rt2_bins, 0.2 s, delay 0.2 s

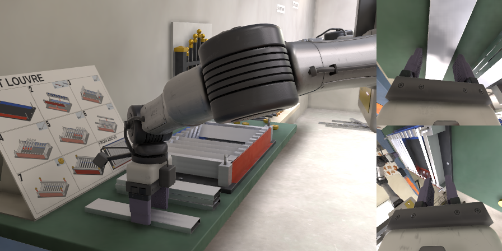R 463 -457 148, 8 70 -71, -8 -70 -71, 27. L 488 310 21, 0 0 -100, -9 -100 0, 66. Base. Camera 199 1008 365, 29 -93 -23, -95 -30 2

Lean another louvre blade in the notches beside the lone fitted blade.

0 128 128 128 128 128 128 183 128 128 128 128 128 128 108 128 128 128
